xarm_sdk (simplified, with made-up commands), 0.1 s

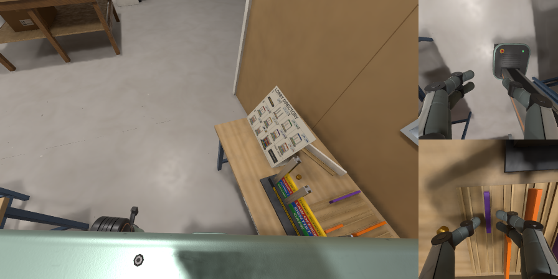R 116 -630 83, 0 0 -100, 95 32 0, 27, tips 0 -23 145, 12 21 147, -12 21 147. L 151 252 242, 0 3 -100, -4 -100 -3, 49, tips 0 34 146, 12 -32 146, -12 -32 146. Base. Camera 119 0 943, 55 1 -83, 2 -100 0
right.set_servo_cartesian([116.4, -629.9, 83.0, 179.9, 0.1, 108.6])
right.set_gripper_position(180)
right.move_thumb(0.0, -22.7, 145.4)
right.move_index(11.5, 21.1, 146.6)
right.move_middle(-11.5, 21.1, 146.5)
left.set_servo_cartesian([150.8, 251.6, 241.6, -178.2, 0.1, -2.3])
left.set_gripper_position(330)
left.move_thumb(0.0, 33.6, 145.6)
left.move_index(11.5, -32.5, 146.5)
left.move_middle(-11.5, -32.5, 146.5)
base.move(0.0, 0.0, 0.0)

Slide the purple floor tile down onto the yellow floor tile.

right.set_servo_cartesian([114.7, -632.7, 63.5, 179.9, 0.0, 108.1])
right.set_gripper_position(160)
right.move_thumb(0.0, -19.2, 144.4)
right.move_index(11.5, 18.1, 146.1)
right.move_middle(-11.5, 18.1, 146.0)
left.set_servo_cartesian([150.6, 251.5, 241.7, -178.1, 0.2, -2.3])
left.set_gripper_position(334)
left.move_thumb(0.0, 33.8, 145.6)
left.move_index(11.5, -32.8, 146.5)
left.move_middle(-11.5, -32.8, 146.5)
